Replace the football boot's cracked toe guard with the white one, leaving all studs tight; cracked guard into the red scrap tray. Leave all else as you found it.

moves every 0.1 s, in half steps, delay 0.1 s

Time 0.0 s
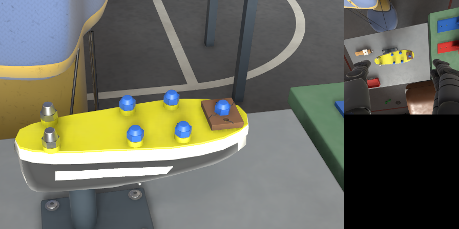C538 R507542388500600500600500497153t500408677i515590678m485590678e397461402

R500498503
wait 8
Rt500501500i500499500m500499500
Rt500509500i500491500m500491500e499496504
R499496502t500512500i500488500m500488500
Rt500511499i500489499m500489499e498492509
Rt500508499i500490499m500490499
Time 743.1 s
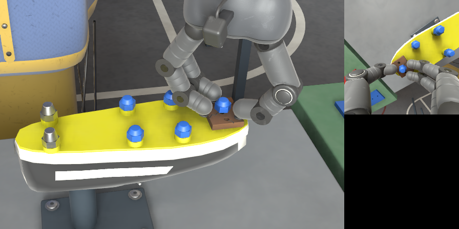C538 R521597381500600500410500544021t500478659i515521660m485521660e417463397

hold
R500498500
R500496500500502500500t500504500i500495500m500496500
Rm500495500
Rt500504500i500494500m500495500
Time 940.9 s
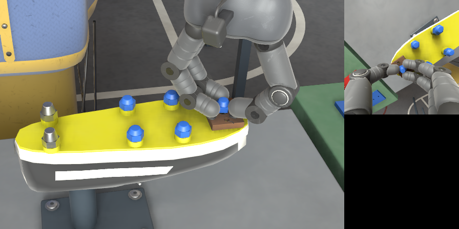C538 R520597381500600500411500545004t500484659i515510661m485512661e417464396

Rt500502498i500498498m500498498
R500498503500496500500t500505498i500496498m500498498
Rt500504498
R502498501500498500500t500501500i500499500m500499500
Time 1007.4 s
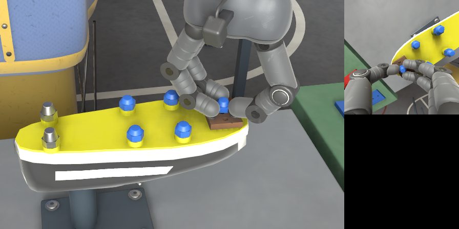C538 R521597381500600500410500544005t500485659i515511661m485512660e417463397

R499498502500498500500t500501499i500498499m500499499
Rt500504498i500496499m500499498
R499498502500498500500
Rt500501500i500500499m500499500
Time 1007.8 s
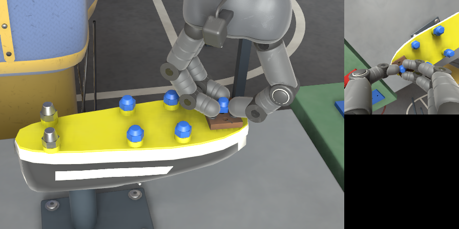C538 R521597381500600500410500543004t500484659i515511660m485511660e416463397

Rt500498500i500502500m500500501
Rt500496500i500504500m500502501
Rt500495500i500505500m500503500
Rt500495500i500506500m500505500
Ri500507500m500511499
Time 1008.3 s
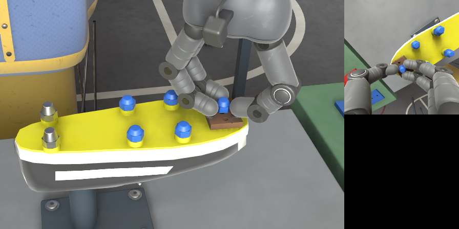C538 R520597381500600500410500543012t500480659i515515660m485513661e416463397

Ri500505500m500508499
Rm500504500
R500498503
hold
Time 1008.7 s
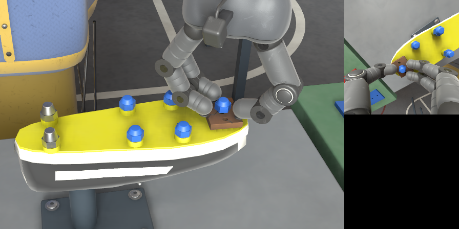C538 R520597381500600500410500543021t500477659i515521660m485521660e416463397

hold
R502498501t500501500
R502498501500502500500t500506500i500496500m500495500
R502498501500504500500i500495500
Ri500495500m500494500
Rt500503500i500495500m500494500
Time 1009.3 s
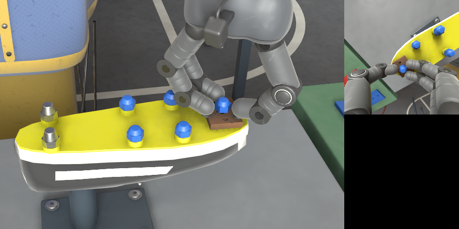C538 R521597380500600500410500544012t500482659i515517660m485517661e417464396

Rt500503500i500495500m500494500
Rt500503500i500495500m500494499
Rt500501500i500495500m500494499
Rt500500499i500499499m500498499
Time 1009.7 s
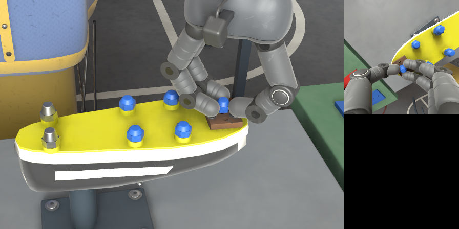C538 R521597381500600500410500544005t500484659i515512661m485511661e417464396

Rt500502498i500499498m500498498
R500500503500498500500t500504497i500498498m500496497
R500498503500496500500
Rt500503499i500498499m500497499
Rt500501500i500499500m500499500
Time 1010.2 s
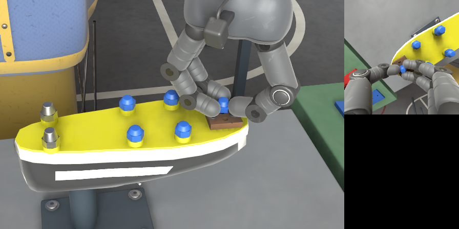C538 R521597381500600500410500543004t500485658i515512660m485511660e417464396

Rt500499500i500501500m500501500
Rt500497500i500503500m500503500
Rt500496500i500504500m500504500
Rt500495500i500505500m500505500
Rt500495500i500507500m500508500
Rt500497500i500505500m500506500
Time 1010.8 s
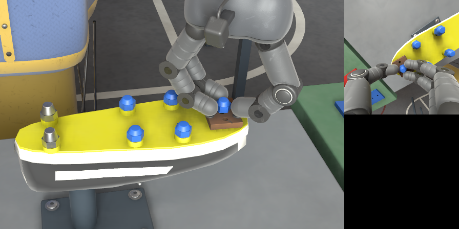C538 R521597381500600500410500543014t500480658i515517660m485516661e417463397

hold
hold
hold
R499500502
R497500500499502502500t500505500i500496500m500495499
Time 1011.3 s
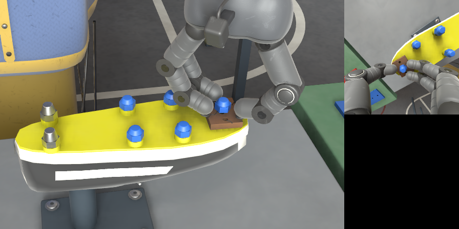C538 R521597381500600500410500543021t500478658i515521660m485521661e417463397

Rt500506500i500495500m500494499
Ri500495500m500495500
Rt500504500i500495500m500495500
Ri500495500m500495500
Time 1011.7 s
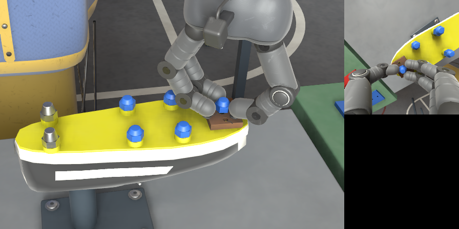C538 R520597380500600500410500544010t500483658i515516660m485516660e417463397

Rt500498500i500495500m500495500
Rt500497500i500495500m500495500
Ri500495500m500494500
Rt500501500i500500499m500499500
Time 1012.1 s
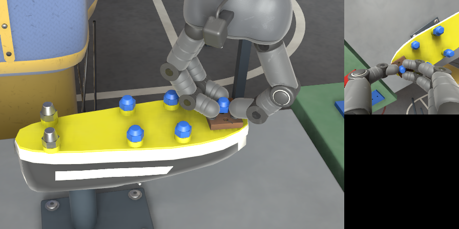C538 R520597381500600500410500544007t500482659i515511660m485512661e417463397

R502498501t500503499i500499499m500499499
R502498501500498500500t500505498i500498498m500498497
R502498501m500497498
Rt500500499i500499500m500499500
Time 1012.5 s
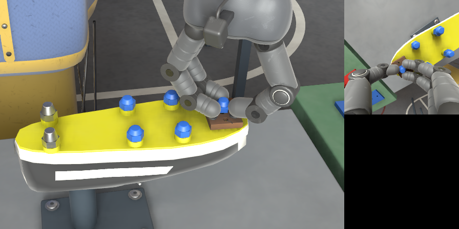C538 R520597381500600500410500543005t500484658i515510660m485512660e417463397

Rt500497501i500501501m500500501
Rt500496501i500503501m500502501
Rt500495501i500504500m500503500
Rt500495500i500505500m500505500
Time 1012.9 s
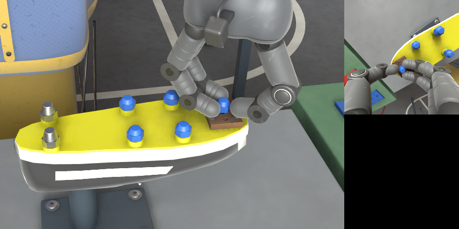C538 R521597381500600500410500543009t500481659i515512661m485513661e417463397

Rt500496500i500509499m500509499
Rt500499500i500507500m500509499
Rm500506499
Rm500501500
